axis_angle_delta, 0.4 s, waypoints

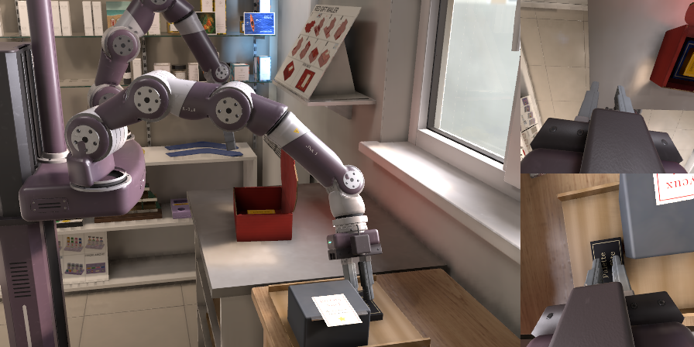R 562 -474 39, 4 -47 -88, -100 -5 -2, 20. L 409 236 161, 17 -2 -98, -13 -99 0, 30. Base. Camera 178 -1361 598, 19 93 -31, 98 -20 1

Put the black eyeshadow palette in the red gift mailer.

right position: -0.5 1.7 0.2; rotation: 0.93 0.30 -0.19 2.3; gripper: 2.5
left position: 0.1 0.0 0.0
base: 0.0 0.0 0.0
